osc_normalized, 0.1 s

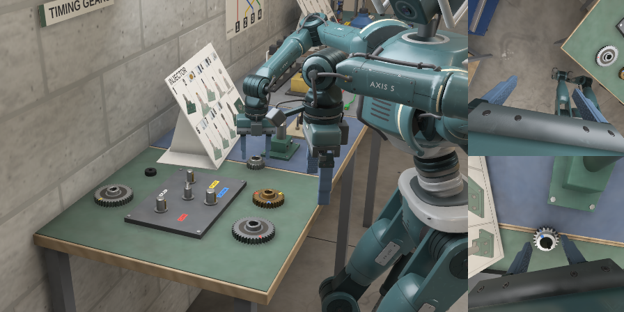R 375 -308 39, -1 0 -100, -100 4 1, 58. L 317 344 287, 0 0 -100, 0 -100 0, 110. Base. Camera 509 1302 789, -4 -91 -42, -100 4 0

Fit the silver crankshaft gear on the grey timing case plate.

[-0.001, -0.001, -0.012, 0.000, 0.000, 0.000, 0.68, 0.000, 0.000, 0.000, 0.000, 0.000, 0.000, -1.00, 0.000, 0.000, 0.000]
